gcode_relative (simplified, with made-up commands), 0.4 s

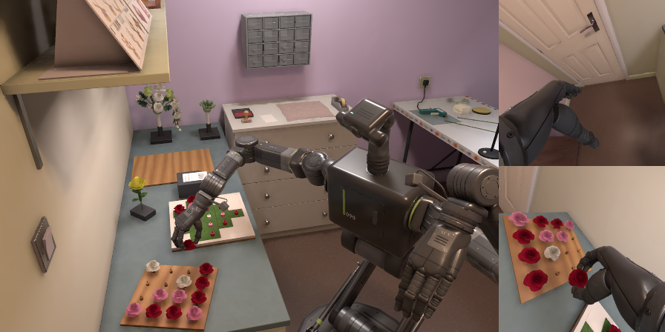R 504 -414 109, 9 -1 -100, 99 -11 9, 37, tips 15 21 124, 24 71 125, 6 74 125, -9 41 57, -21 40 52. L 455 331 419, 0 0 -100, -100 0 0, 96, tips 15 12 123, 21 -106 124, 4 -106 125, -13 -107 122, -28 -104 102. Base. Camera 1027 518 973, -58 -66 -48, -75 67 -3

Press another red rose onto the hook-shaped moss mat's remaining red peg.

T1 G91 G1 X-65.2 Y-67.3 Z0.8 A-0.1 B-0.1 C4.0 S21.5
T1 M100 (thumb) 0.4 1.9 0.0
T1 M100 (index) -0.3 -1.1 0.0
T1 M100 (middle) 0.0 -0.9 -0.3
T1 M100 (ring) -1.0 1.8 -1.4
T1 M100 (little) -0.4 1.1 -1.1
T2 G91 G1 X-0.6 Y-0.8 Z0.4
